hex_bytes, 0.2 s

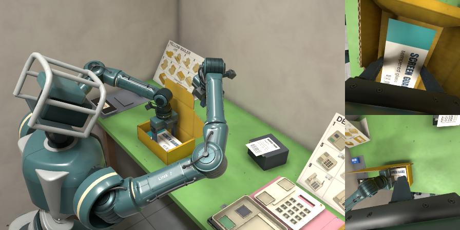R 111 701 1079, -7 90 42, 63 37 -69, 0. L -37 958 1196, 1 100 0, 80 0 60, 86. Base. Camera 1816, 0 57 82, 100 0 0

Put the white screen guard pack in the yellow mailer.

800800800800800800FED8018008BA800800800463800800800
